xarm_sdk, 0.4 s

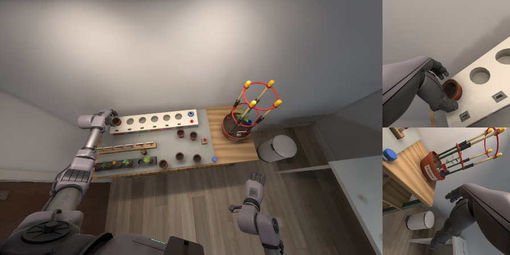R 281 -314 171, 24 -51 -83, 97 11 21, 96, tips 15 -12 123, 26 105 124, 5 106 125, -16 106 122, -40 102 103. L 482 628 126, 1 1 -100, -95 -33 -1, 66, tips 15 -6 124, 24 -87 126, 5 -87 125, -14 -88 122, -36 -84 110. Base. Camera 217 14 924, 39 9 -92, 23 -97 0
right.set_servo_cartesian([281.0, -313.7, 170.9, 165.6, 31.3, 88.8])
right.set_gripper_position(850)
right.move_thumb(15.0, -12.1, 123.1)
right.move_index(25.9, 105.4, 124.4)
right.move_middle(5.0, 106.3, 125.3)
right.move_ring(-16.1, 106.2, 121.7)
right.move_little(-39.7, 102.0, 103.2)
left.set_servo_cartesian([482.1, 627.7, 125.8, -179.2, 0.2, -70.9])
left.set_gripper_position(587)
left.move_thumb(15.2, -6.1, 124.5)
left.move_index(24.2, -87.3, 125.7)
left.move_middle(5.0, -87.3, 125.5)
left.move_ring(-14.5, -88.0, 121.8)
left.move_little(-35.8, -84.2, 110.4)
base.move(0.0, 0.0, 0.0)

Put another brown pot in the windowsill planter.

right.set_servo_cartesian([280.7, -313.8, 170.9, 165.6, 31.3, 88.8])
left.set_servo_cartesian([442.8, 548.2, 147.1, -179.4, 0.0, -82.2])
left.set_gripper_position(592)
left.move_thumb(15.4, -6.1, 124.5)
left.move_index(24.6, -87.4, 125.7)
left.move_middle(5.0, -87.5, 125.5)
left.move_ring(-14.5, -87.7, 121.7)
left.move_little(-36.3, -87.2, 109.6)
base.move(-0.2, -0.1, 0.0)
